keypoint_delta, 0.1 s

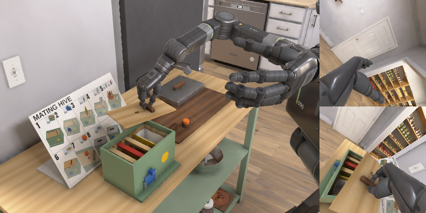R -50 635 1025, -15 99 0, -80 -12 -58, 3, tips 15 34 124, 16 59 126, 7 45 62, -10 42 56, -22 41 51. L 129 221 495, -97 -15 20, 23 -16 96, 96, tips 15 12 123, 21 -106 124, 4 -106 125, -13 -107 122, -28 -104 102. Camera 889, 0 53 85, 100 0 0

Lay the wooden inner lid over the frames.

R490517467496500495507501496t502517494i503482493m500500500r500499500l500500500 L500500500
